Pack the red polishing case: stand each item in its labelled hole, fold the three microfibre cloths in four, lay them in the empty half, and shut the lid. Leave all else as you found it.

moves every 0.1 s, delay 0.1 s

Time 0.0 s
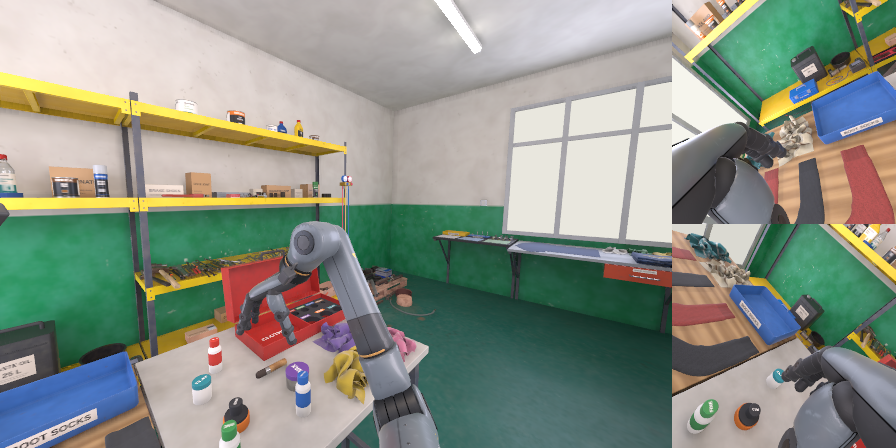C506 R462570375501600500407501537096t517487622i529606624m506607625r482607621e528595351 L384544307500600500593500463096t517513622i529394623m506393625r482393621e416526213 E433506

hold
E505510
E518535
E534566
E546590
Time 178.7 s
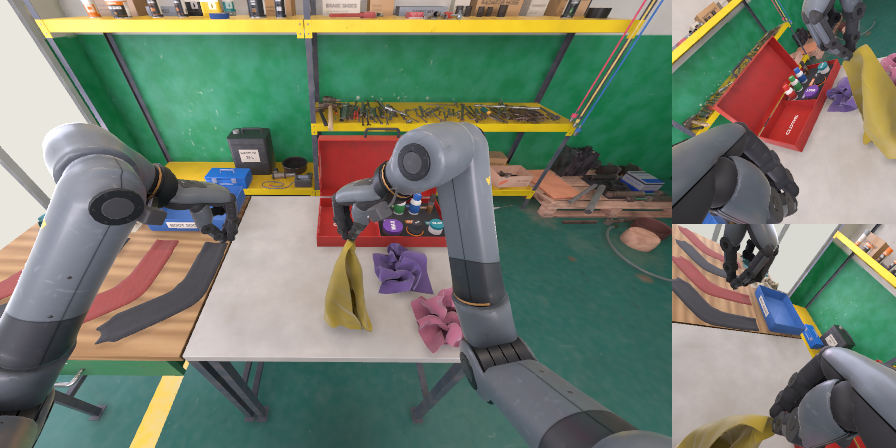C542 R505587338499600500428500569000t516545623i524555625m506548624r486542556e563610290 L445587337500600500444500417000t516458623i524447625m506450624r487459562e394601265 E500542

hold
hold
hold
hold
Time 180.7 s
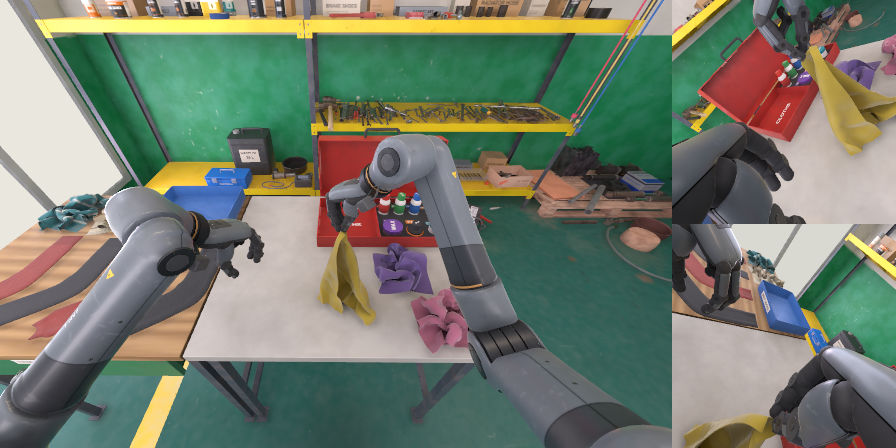C542 R501601357500600500422500563000t516545623i524555625m506548624r486542556e566607292 L450610336500600500449500414036t516479623i526428625m506427625r487460567e396608252 E500542

R498517509500499500500 L510513498500498500500
R498515512500498501500 L513512497500498499500
R498514513 L515511497
R498513514500499500500 L515509497500499500500
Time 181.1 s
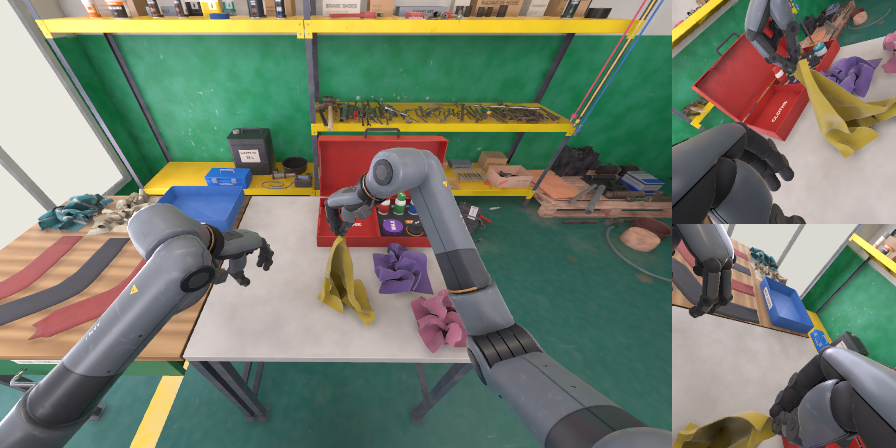C542 R500608362500600500421500561000t516545623i524555625m506548624r486542556e566607292 L456616336500600500451500413035t516479623i526428625m506427625r487460567e398610251 E500542

R498513515500499500500 L515508497500498500500
R498513515501498500500 L515509497500498500500
R499513514 L515509497500498500500
R499513514500499500500 L515509496500498500500
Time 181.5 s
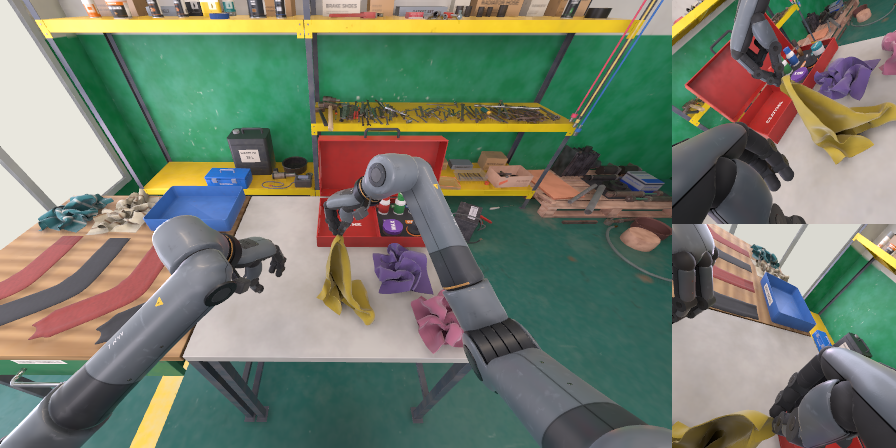C542 R499614368500600500420500560000t516545623i524555625m506548624r486542556e564606293 L462619335500600500454500411035t516479623i526428625m506427625r487460567e400612251 E500542

R498513515500499500500 L516508496
R498512515500499500500 L515508497500498500500
R498512514501498500500 L515509497
R498512514e502492507 L515509497500498500500
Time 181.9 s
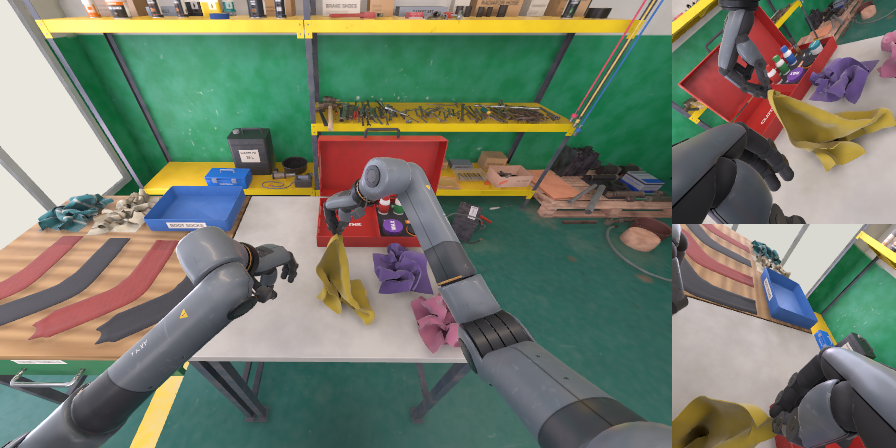C542 R498619375500600500418500558000t516546623i524555625m506548624r486542556e562604295 L469623333500600500456500410035t516479623i526428625m506427625r487460567e403614252 E500542

R498512515500499500500e502491508 L515509497
R499513515500499500500 L515509497500498499500
R498513514 L515509497
R498511513501499501500 L513508497501499500500
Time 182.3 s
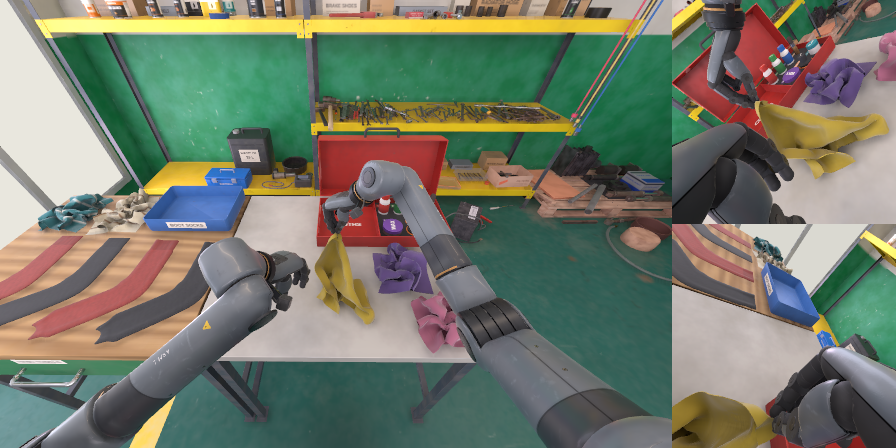C542 R497625381501600500417501556000t516546623i524555625m506548624r486542556e561600298 L476627332500600500459500409035t516479623i526428625m506427625r487460567e406616253 E500542

R498508511e498492506 L512506497501499500500
R499506508500499500500e501491506 L508504498500499500500
R500504505e502494504 L505503499
hold
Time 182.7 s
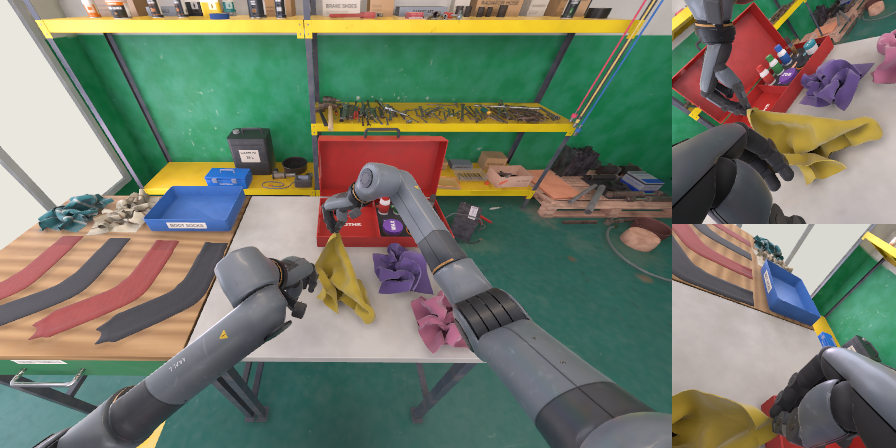C542 R496628385500600500416500555000t516546623i524555625m506548624r486542556e560597301 L480630331500600500460500408035t516479623i526428625m506427625r487460567e408617254 E500542

hold
hold
hold
hold
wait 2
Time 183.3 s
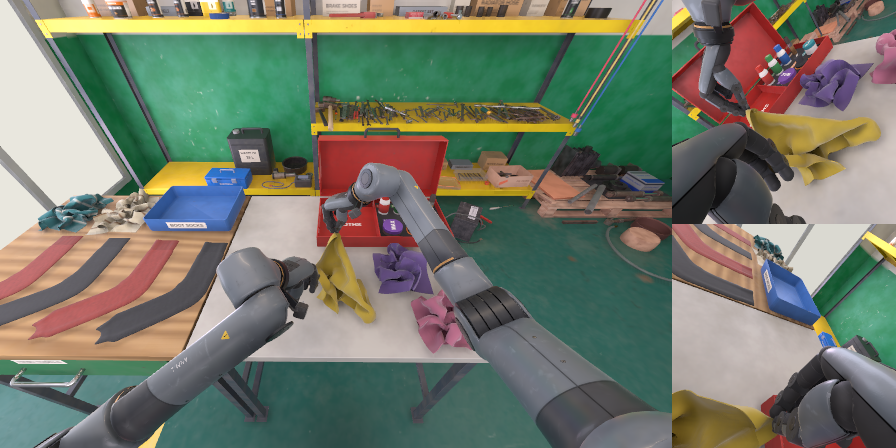C542 R496628385500600500417500555000t516546623i524555625m506548624r486542556e561597301 L480629331500600500460500408035t516479623i526428625m506427625r487460567e408617254 E500542

R500500500
Lt500499500m500501500
L501500500500501500500t501493499i500504499m500503499r500500499
L502501501500502500500t500498500i500503500m500502500r500500501
L504502501500504500500t500496500i500503500m500503500r500500499
L505503502500506500500t501488497i500506499m500507498r500500498
L505503502500507500500t500498500i500501500m500501500r500501500
